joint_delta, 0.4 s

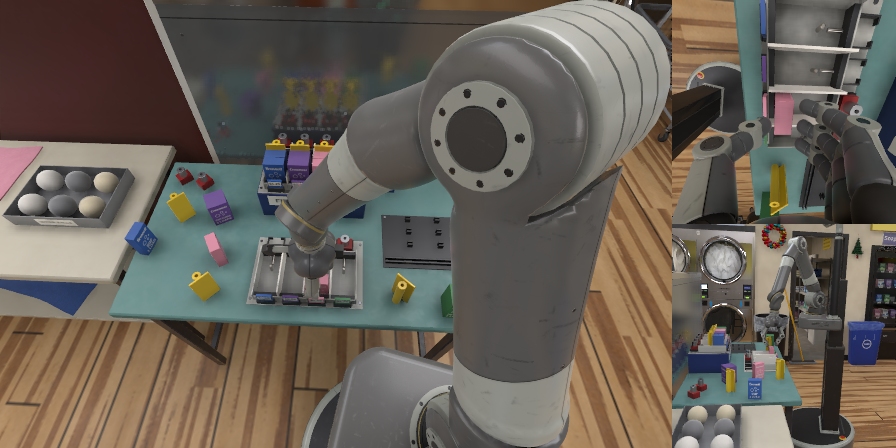R joints -35 21 18 131 -28 32 48, 323 312 982, 6 1 -100, 97 22 6, 34, tips 0 -29 176, 30 28 178, 0 28 178, -30 28 178. Torso joints 847. Base. Head 15 56. Camera 8 176 1704, 54 15 -83, 27 -96 0

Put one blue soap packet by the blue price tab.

R594476538460522570297520t500490500i500508500m500509500r500509500 B500500500
